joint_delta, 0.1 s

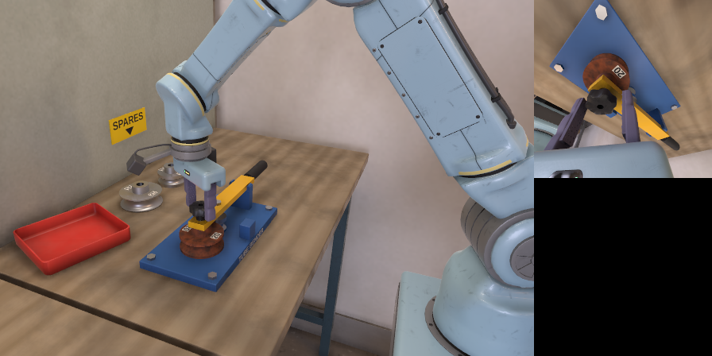R joints -14 33 -22 104 2 54 90, 560 -13 98, 0 0 -100, 86 -50 0, 52. Torso joints 505. Base. Camera 227 547 446, 30 -86 -42, -94 -34 4

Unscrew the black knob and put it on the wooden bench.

R448507413520563505719500 B500500500
